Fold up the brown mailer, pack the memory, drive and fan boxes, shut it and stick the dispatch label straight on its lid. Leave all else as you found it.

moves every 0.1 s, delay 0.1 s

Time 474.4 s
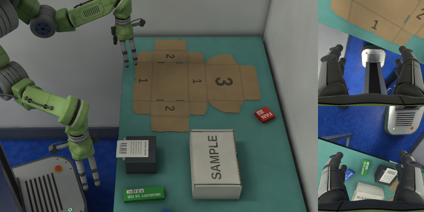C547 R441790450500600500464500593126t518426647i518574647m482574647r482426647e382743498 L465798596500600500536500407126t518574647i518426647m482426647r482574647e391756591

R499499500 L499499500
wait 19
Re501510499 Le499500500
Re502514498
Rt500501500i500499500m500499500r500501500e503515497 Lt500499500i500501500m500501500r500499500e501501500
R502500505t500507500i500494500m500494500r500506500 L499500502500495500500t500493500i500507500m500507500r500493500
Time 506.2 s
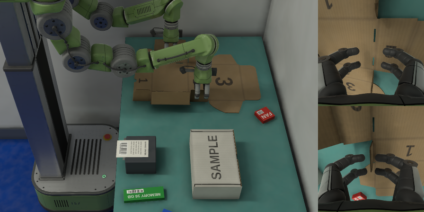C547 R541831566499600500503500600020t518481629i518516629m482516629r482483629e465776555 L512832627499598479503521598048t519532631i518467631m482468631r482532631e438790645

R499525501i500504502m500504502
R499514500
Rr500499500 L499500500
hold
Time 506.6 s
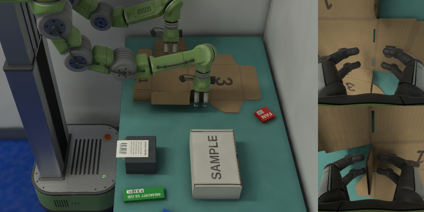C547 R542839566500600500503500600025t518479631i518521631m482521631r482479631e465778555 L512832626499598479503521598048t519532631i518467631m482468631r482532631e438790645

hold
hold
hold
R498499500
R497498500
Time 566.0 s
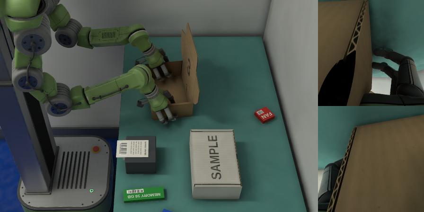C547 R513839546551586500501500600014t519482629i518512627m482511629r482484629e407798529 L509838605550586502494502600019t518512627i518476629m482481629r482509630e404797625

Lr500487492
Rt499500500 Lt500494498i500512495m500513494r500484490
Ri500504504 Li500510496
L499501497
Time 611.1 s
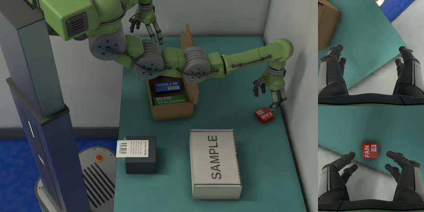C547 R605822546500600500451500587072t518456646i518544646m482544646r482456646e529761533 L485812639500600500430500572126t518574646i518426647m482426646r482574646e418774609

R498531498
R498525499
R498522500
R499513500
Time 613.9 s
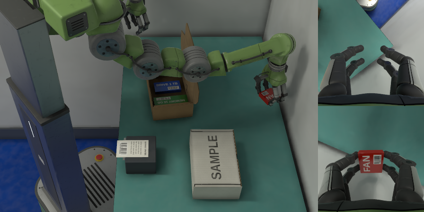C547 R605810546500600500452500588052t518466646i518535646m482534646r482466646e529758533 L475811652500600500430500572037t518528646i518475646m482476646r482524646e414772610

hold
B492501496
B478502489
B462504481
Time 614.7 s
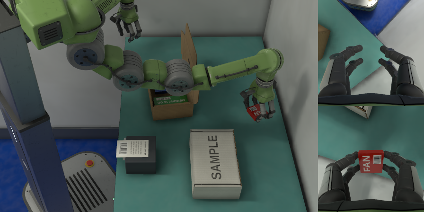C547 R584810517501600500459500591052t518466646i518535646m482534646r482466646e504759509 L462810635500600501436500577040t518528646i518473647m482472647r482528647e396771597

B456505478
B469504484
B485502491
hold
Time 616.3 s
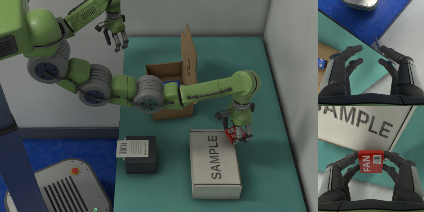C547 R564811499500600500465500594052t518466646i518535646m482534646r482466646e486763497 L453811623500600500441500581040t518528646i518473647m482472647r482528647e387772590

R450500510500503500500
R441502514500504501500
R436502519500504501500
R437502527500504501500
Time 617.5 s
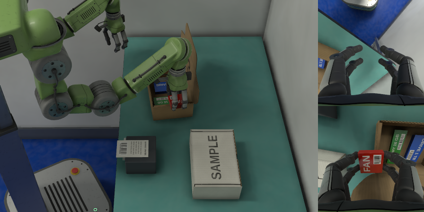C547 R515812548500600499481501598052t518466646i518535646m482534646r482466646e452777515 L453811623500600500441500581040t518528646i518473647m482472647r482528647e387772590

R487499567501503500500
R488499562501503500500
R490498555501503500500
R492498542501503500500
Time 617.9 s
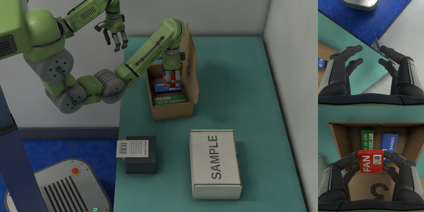C547 R510812574500600499485501599052t518466646i518535646m482534646r482466646e455776530 L453811623500600500441500581040t518528646i518473647m482472647r482528647e387772590

R494499530
R496499515
R498498504
Re495483495
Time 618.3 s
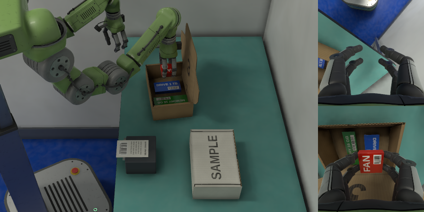C547 R508812585500600499487501599052t518466646i518535646m482534646r482466646e456775534 L453811624500600500441500581040t518528646i518473647m482472647r482528647e387772590

R499499499
R499501499
R500509501
R500519501
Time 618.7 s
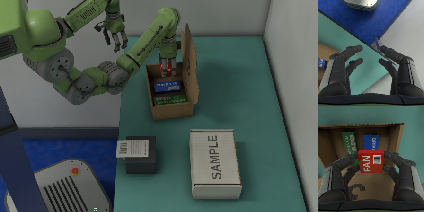C547 R508812585500600499487500599052t518466646i518535646m482534646r482466646e456776534 L453811623500600500441500581040t518528646i518473647m482472647r482528647e387772590

R499529501
R499535500
R499532499
R499524499501500499500
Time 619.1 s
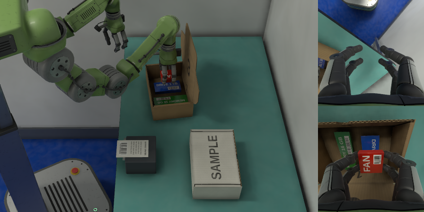C547 R508825586499600499487501599052t518466646i518535646m482534646r482466646e455782533 L453811623500600500441500581040t518528646i518473647m482472647r482528647e387772590

R499519499
R499515499
R499507499
R499502499
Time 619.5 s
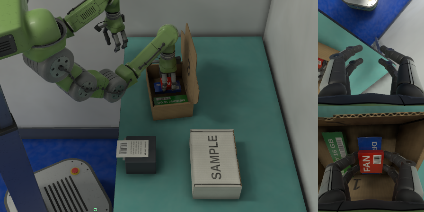C547 R508833586500600500487500599052t518466646i518535646m482534646r482466646e454784532 L453811623500600500441500581040t518528646i518473647m482472647r482528647e387772590

hold
hold
Rt500505499i500492499m500493499r500508499 L510497500500506499500t500496500i500503500m500504500r500496500
R499498499t500499500i500499500m500499500r500501500 L522495502501513499500t500497500i500506499m500505499r500495499
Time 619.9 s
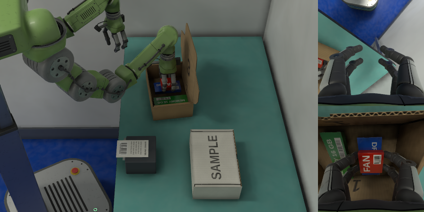C547 R508833586500600500487500599052t518466646i518535646m482534646r482466646e454784532 L454811623500600500444500583038t518527646i518473647m482473647r482527647e388771591

R500489499i500501500m500501500r500499500 L536493503501522498500t500499500i500502500m500502500r500498500
R500478499t500499500i500501500m500501500r500499500 L546491504501528497500t500499500i500502500m500502500r500498500
R500465499t500498500i500502500m500502500r500498500 L554489505501533496500t500495499i500507498m500507498r500493498
R499457499t500498500i500503500m500503500r500498500 L559488505501536495500t500499500i500502500m500501500r500499500
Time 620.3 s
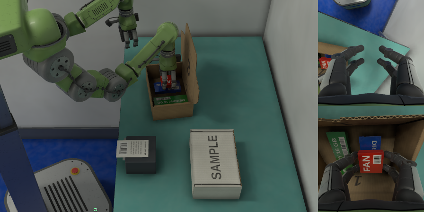C547 R508825586500600500487500599057t518464646i518537647m482537646r482463647e455782533 L473808626503600500479500598030t518524646i518478646m482477646r482523646e403767596

R499459500t500492500i500508500m500508500r500492500 L560487506502537494500t500496499i500506498m500506498r500494498
R499468500t500492500m500508500r500492500 L559486506502538494500t500501501i500496501m500497501r500503501
R499482500 L552487505502538494500
L545488505501538494500
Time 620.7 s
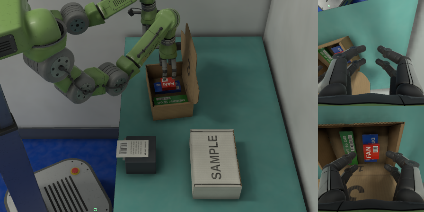C547 R508812586501600500487500599072t518456647i518544647m482544646r482456647e456776535 L498803628509600499533498594029t518523646i518478646m482478646r482522646e421758602

L535490505501537495500
L529490505502537495500
L525491505502538494500
L523491505501538494500
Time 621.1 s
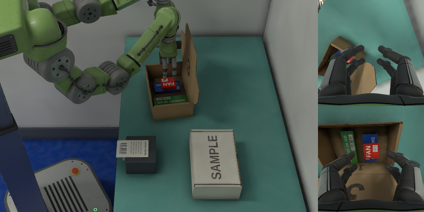C547 R508812586500600500487500599073t518455646i518544647m482545646r482455647e456776535 L512799630513599494577494564031t518524647i518476646m482476646r482523646e432748606

L521491505501536495500
L520492505501533495500e520480511
Re502499501 L515494504501526496500e516487509
Re501494499 L510495502501519497500e512493506
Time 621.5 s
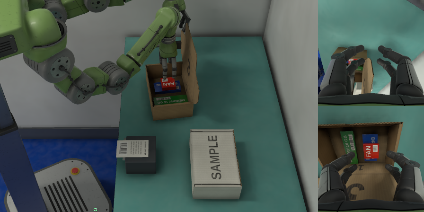C547 R508812586500600500487500599073t518455646i518544647m482545646r482455647e456776535 L520796632514598488597489522031t518524647i518476646m482476646r482523646e439740610

L505496501501510498500
hold
hold
L498499499
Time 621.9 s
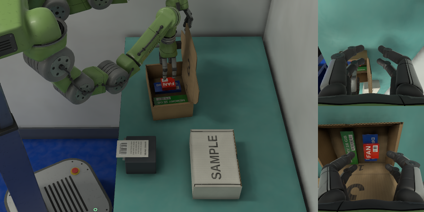C547 R508812586500600500487500599073t518455646i518544647m482545646r482455647e456775534 L522796633515598488598487513031t518524647i518476646m482476646r482523646e441739611

hold
R499499499
L498499498
hold
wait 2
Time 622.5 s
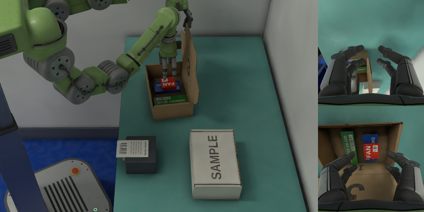C547 R508812586500600500487500599073t518455646i518544647m482545646r482455647e456775534 L522796633515598488598487513031t518524647i518476646m482476646r482523646e441739611

R500497489500496500500t500506500i500494500m500494500r500506500
R502496477500492499500t500512500i500489500m500489500r500511500
R504494464500488498500t500512500i500488500m500488500r500512500
R505492454500484498500t500512500i500488500m500488500r500512500
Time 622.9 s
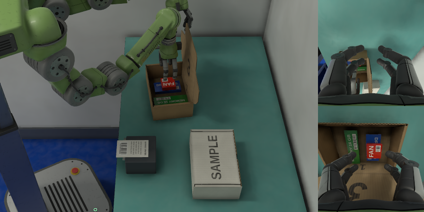C547 R509811580501600500479500598058t518463647i518537647m482538646r482462647e454776529 L522796633515598488598487513031t518524647i518476646m482476646r482523646e441739611

R506491444500481498500t500511500i500488500m500488500r500512500
R507490438500479497500t500503499i500495499m500495499r500505499
R507489436500478497500t500501500i500499500m500499500r500501500
R507489436500477497500i500499500m500500501r500501500
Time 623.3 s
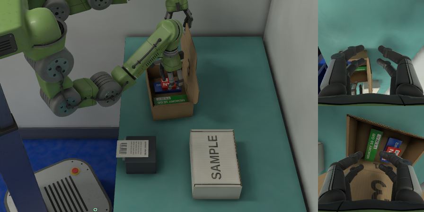C547 R512807557505600502453500588037t518473646i518526646m482527646r482473646e449775515 L522796632515598488598487513031t518524647i518476646m482476646r482523646e441739611

R508490436499477497500t500505499i500494499m500494499r500507499
R510490438499475497500t500502500i500498500m500498500r500502500
R515489448499471497500t500501500i500498500m500497500r500502500
R521488461500467496500t500505499i500493498m500493498r500507498
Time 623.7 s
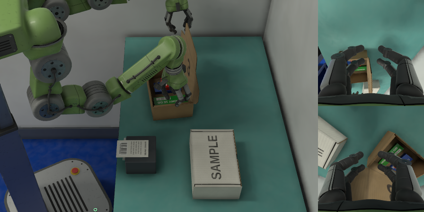C547 R516803531508600505425503567032t518476646i518524646m482524646r482476646e445772504 L522796632515598488598487513031t518524647i518476646m482476646r482523646e441739611

R525488477500464495500t500501500i500499500m500498500r500502500
R528489490500464494500t500504499i500494499m500494499r500507499
R527489498500466494500t500498501i500504501m500503501r500496501
R525490500500469495500r500496501
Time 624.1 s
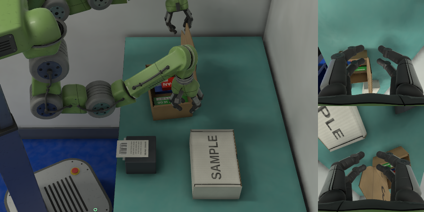C547 R528798523511599511403508521025t518479645i518520645m482520646r482481645e453767502 L522796632515598488598487513031t518524647i518476646m482476646r482523646e441739611

R520491501500474496500i500504501m500504501
R514493500500481497500i500502501
R506496500500490498500
hold
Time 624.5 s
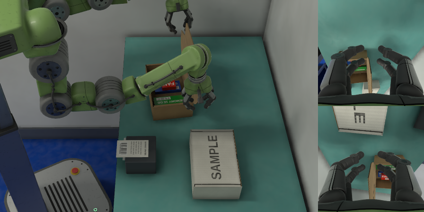C547 R536795523511598515402512488031t518477646i518524646m482523646r482477646e459763502 L522796632515598488598487513031t518524647i518476646m482476646r482523646e441739611

hold
hold
hold
R498499509t500505500i500495500m500495500r500505500 L499499489500501499500t500495500i500505500m500504500r500496500
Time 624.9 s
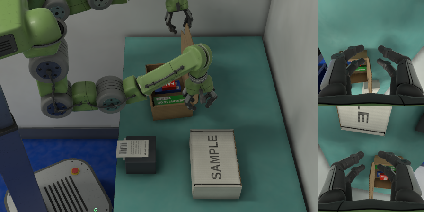C547 R536795523511598515402513487032t518477646i518524647m482523646r482477646e458764502 L522796632515598488598487513031t518524647i518476646m482476646r482523646e441739611

R497499519501500499500 L501499477
R496499524t500505500i500495500m500495500r500505500 L502500470t500495500m500504500r500496500
R495499525500500499500t500505500i500495500m500495500r500505500 L502499469t500495500i500505500m500504500r500496500
R496499523t500505500i500495500m500495500r500505500 L502499472t500495500i500505500m500504500r500496500
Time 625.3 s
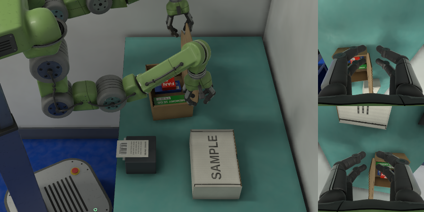C547 R535796531512598516402514487021t518482646i518519647m482519646r482481646e458765506 L523796623515598488598486513021t518518647i518481646m482480646r482520646e440743605

R496499521t500505500i500495500m500495500r500505500 L501499475t500495500i500505500m500504500r500496500
R497499513t500505500i500495500m500495500r500505500 L500499485t500495500i500505500m500504500r500496500
Rt500505500i500495500m500495500r500505500 L499500495t500495500i500505500m500504500r500496500
Rt500505500i500495500m500495500r500505500 Lt500495500i500505500m500504500r500496500
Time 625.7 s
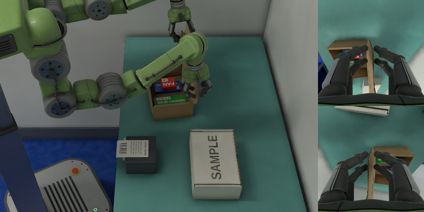C547 R534795538512598515402514487009t518489647i518513647m482513647r482487647e459765508 L524796615515598488598486513009t518512647i518487647m482485646r482515646e440744602

Rt500505500i500494500m500495500r500505500 Lt500495500i500505500m500504500r500496500
Rt500505500i500494500m500495500r500505500 Lt500495500i500505500m500504500r500496500
R498499500500501500500t500500499i500499500m500495500r500505500 L497499500500499499500i500501500m500505500r500496500
R497500500500504500500t500505497i500492496m500493496r500507496 L496499499500496499500t500500499m500505500r500495500
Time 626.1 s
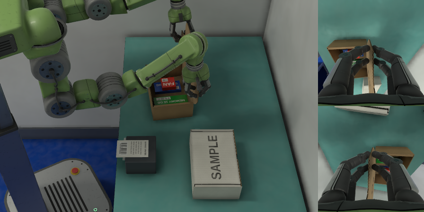C547 R534795538512598515402514487000t518493647i518509648m482508647r482491647e459765508 L524796615515598488598486513000t518507647i518490647m482490646r482510646e440744602

R495500500500509500500t500510495i500485492m500486493r500514493 L495499499500492500500i500500499m500505500r500495500
R492499500500515499500t500514493i500480489m500481489r500519489 L493499498500485500500t500498499i500502499m500501500r500498500
R490499501500521499500i500482490 L490499497501479500500t500491497i500509496m500507496r500494496
R488498502500525499500i500482491 L488500495501475500500t500486494i500516493m500515492r500487493
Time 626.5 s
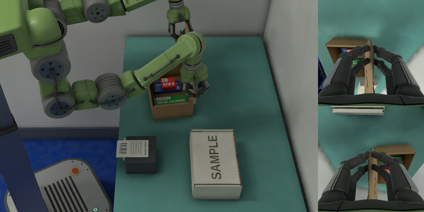C547 R533796538515598513401515503000t518493646i518507646m482507646r482493646e455767508 L523795614518598491595485528001t518508647i518491647m482491647r482508647e437749600

R487498503500528500500r500517491 L488500494500472500500t500484492i500520490m500521489r500482490
R488499504500529500500 L489499493500471500500m500520490
R489499506500529500500 L490500492500471500500i500518491
R489499507500528499500 L491500491500472499500
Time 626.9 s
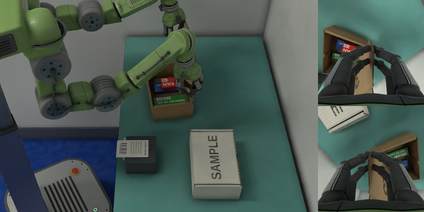C547 R528795539520598506410515542000t518493646i518507646m482507646r482493646e452770510 L518795612520598499576485563000t518507647i518493646m482493646r482506646e433756596

R489499508500529499500e495501507 L491500490500471499500
R488500508501529497500e491501506 L490500488499471497500
R486501509502529495500 L488501488499471494500
R485502509502528493500 L487503487499472493500
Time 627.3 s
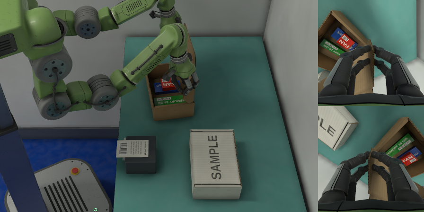C547 R524796541523597498436517574000t518493646i518507646m482507646r482493646e448772512 L515796609522597508543483589000t518506647i518493646m482493646r482507646e428762591

R486502510503528493500 L489502487499472493500
R488503510504528493500 L491504487498473493500
R489503510505526493500 L492505488498474492500m500517491
R488505509506523491500 L491506488497477490500
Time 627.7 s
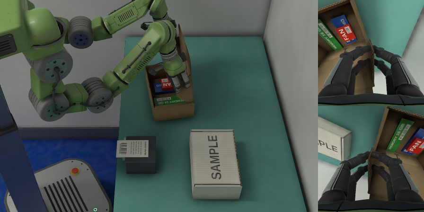C547 R519797545531595491472518594000t518493646i518507646m482507646r482493646e443777513 L511797604528595516503482598000t518506647i518493646m482493646r482507646e422769586

R487506507507519489500 L489507489497481488500
R489504505506514491500 L490506492498486490500
R491503503504508492500 L492505494499491492500
R490507501504503489500 L491509496500496489500
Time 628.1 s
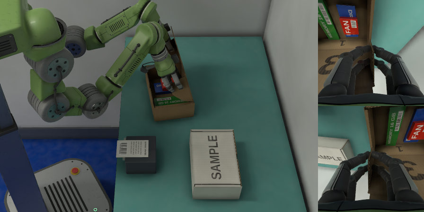C547 R515799547541591490499511599000t518493646i518507646m482507646r482493646e438784512 L508799601536591522475487596000t518506647i518493646m482493646r482507646e415777584

R487512499505500484500 L487514497502499484500
R485514498505498481500 L484516497503501481500
R485514497504497481500 L484517498503502481500
R487512498503497484500 L487515498503502484500
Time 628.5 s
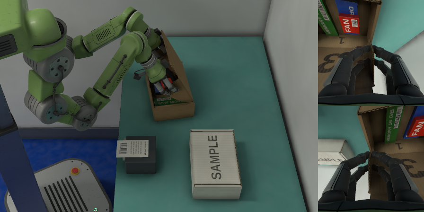C547 R510804547560580496500505600000t518493646i518507646m482507646r482493646e423795501 L503804600555580525471491595000t518506647i518493646m482493646r482507646e397790582

R491510499503498487500 L491513498502501487500
R496506500502499492500 L496509499
L498505499500501497500
hold
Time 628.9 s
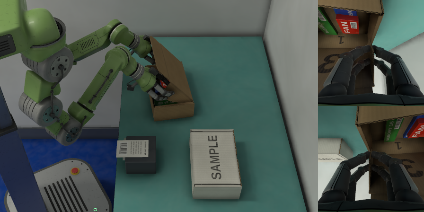C547 R508808546572570500499501600000t518493646i518507646m482506646r482493646e417797494 L501807600567570526471493595000t518506647i518493646m482493646r482507646e388794582

R499499500
L498499500500500500500
hold
Ri500483492m500483492r500518491
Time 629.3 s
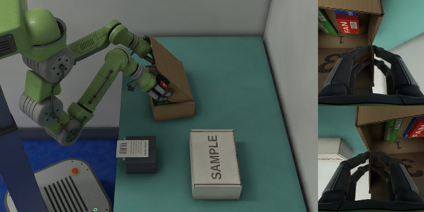C547 R508808546572570500499501600000t518493646i518507646m482506646r482493646e416797494 L501807600567569525471494595000t518506647i518493646m482493646r482507646e387794582

hold
L499499500
hold
hold
hold
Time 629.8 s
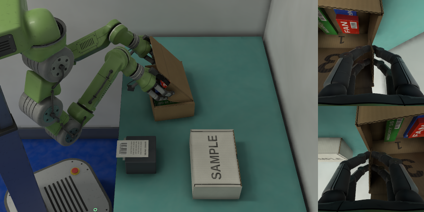C547 R508808546572570500498501600000t518493646i518507646m482507646r482493646e416797494 L500807600567570525471493595000t518506647i518493646m482493646r482507646e387794582

Li500517492m500517492r500483492
L499500500t500493497i500508497m500508497r500492497
Lt500501500i500501500m500501500r500500501
Li500499500m500499500r500501500
Lt500501499i500498499m500499499r500501499
Lt500501499i500497500m500498499r500502499
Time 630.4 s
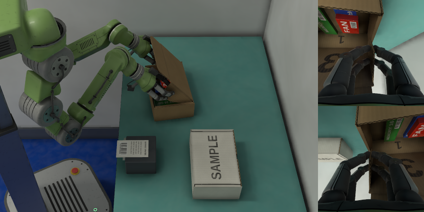C547 R508808546572570500498501600000t518493646i518507646m482507646r482493646e416797494 L501807600567569525471493595001t518509647i518492646m482491646r482509646e387794582

Lt500502499i500496500m500497499r500503499
Lt500509499i500491500m500491500r500509500
Lt500516499i500486501m500486501r500514501
Lt500515499
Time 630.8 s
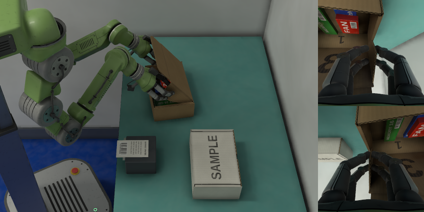C547 R508808546572570500498501600000t518493646i518507646m482507646r482493646e417797494 L500807600567570525471493595020t518519646i518483646m482483646r482517646e387794582

Lt500506500
Lt500499501
Li500499500
L494496499501500499500
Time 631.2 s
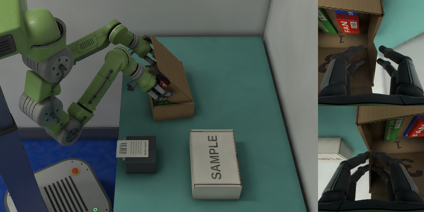C547 R508808546572570500498501600000t518494646i518507646m482507646r482493646e417797494 L500807600567569525471493595032t518525647i518476647m482476647r482524647e387794582

L486491498501501498500
R497500500501500498500 L478486497502502497500
R495502500501500496500 L473480497503502496500
R494504500501500495500 L471479496508507497500
